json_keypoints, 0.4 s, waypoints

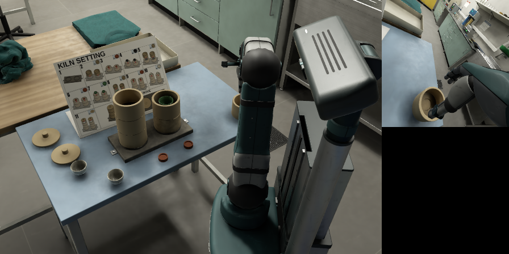R 71 -542 168, 0 0 -100, -1 -100 0, 82, tips 15 -2 125, 21 97 126, 4 92 125. Base. Camera 156 680 1006, 7 -75 -66, -100 -9 0
{"arm": {"points": [70.5, -541.5, 287.6, 71.1, -491.0, 167.4, 70.2, -592.9, 167.8], "thumb": [15.3, -2.4, 124.9], "index": [20.8, 97.0, 125.6], "middle": [4.1, 92.0, 125.1]}, "base": [0.0, 0.0, 0.000]}

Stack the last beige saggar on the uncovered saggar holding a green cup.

{"arm": {"points": [70.5, -541.4, 287.7, 71.0, -496.3, 167.6, 70.2, -587.4, 167.9], "thumb": [15.3, 2.6, 124.6], "index": [20.7, 89.3, 125.2], "middle": [4.1, 84.6, 125.4]}}
